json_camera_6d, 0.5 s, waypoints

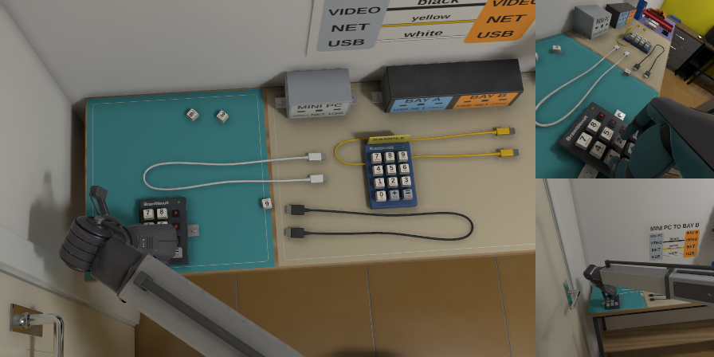R -214 111 1306, -20 12 97, 98 0 20, 11, tips 15 26 122, 15 69 123, 6 36 87, -8 31 78, -18 32 70. Base. Camera 1340, 1 -28 -96
{"arm": {"position": [-0.214, 0.111, 1.306], "rotation": [-0.023, -0.993, 0.115, 0.979, 0.001, 0.203], "gripper": 0.011, "thumb": [0.015, 0.026, 0.122], "index": [0.015, 0.069, 0.123], "middle": [0.006, 0.036, 0.087], "ring": [-0.008, 0.031, 0.078], "little": [-0.018, 0.032, 0.070]}, "base": [0.000, 0.000, 0.000]}

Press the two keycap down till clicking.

{"arm": {"position": [-0.214, 0.112, 1.310], "rotation": [-0.023, -0.993, 0.115, 0.979, 0.001, 0.204], "gripper": 0.011, "thumb": [0.015, 0.025, 0.122], "index": [0.015, 0.068, 0.123], "middle": [0.006, 0.036, 0.087], "ring": [-0.008, 0.031, 0.078], "little": [-0.018, 0.033, 0.071]}, "base": [0.000, 0.000, 0.000]}
